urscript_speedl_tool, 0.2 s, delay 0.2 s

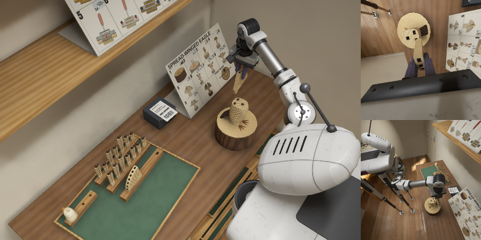R 235 1011 1058, -1 100 -1, -83 0 56, 16. Base. Camera 2209, -1 78 63, 100 1 0

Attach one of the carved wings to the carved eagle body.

speedl(in_tool([-0.003, -0.017, 0.041, 0.00, 0.00, 0.00]), a=5)
rq_move(255)
set_base([0.000, 0.000, 0.00])
